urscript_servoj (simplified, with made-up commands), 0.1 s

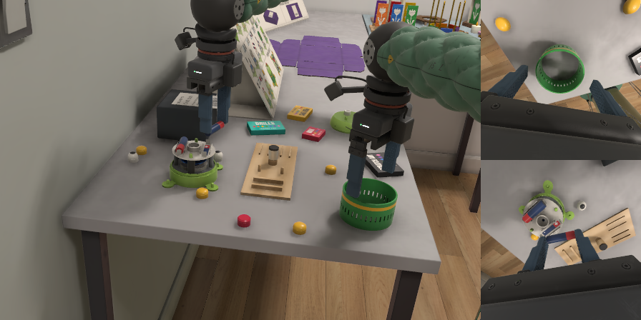R joints 89 26 -92 87 -91 87 -87, 859 -22 110, 0 0 -100, -53 -85 0, 47. L joints 91 45 -99 127 85 -83 38, 598 119 76, 0 0 -100, -69 -72 0, 108. Torso joints 608. Camera 862 858 474, -6 -89 -45, -100 4 4
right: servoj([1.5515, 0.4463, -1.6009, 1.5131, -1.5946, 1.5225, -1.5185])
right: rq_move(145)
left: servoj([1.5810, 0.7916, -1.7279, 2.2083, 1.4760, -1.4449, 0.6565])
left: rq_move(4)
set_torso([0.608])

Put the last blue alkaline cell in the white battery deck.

right: servoj([1.5507, 0.4281, -1.6006, 1.4851, -1.5935, 1.5238, -1.6854])
right: rq_move(168)
